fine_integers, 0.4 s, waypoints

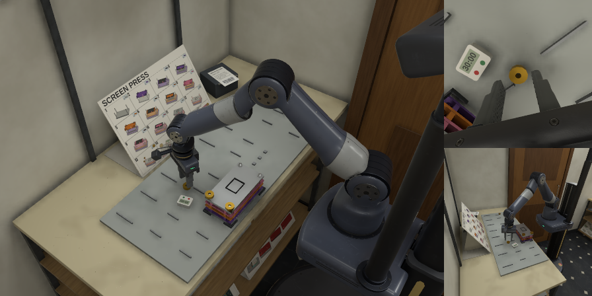R 573 159 58, 0 0 -100, 93 -36 0, 38. Base. Camera -94 852 1153, 42 -57 -71, -80 -60 -1
57289,15888,5781,25917,17710,3,3807,0,0,0

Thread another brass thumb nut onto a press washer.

57292,15800,2861,25922,17706,-2,3807,18,-7,0
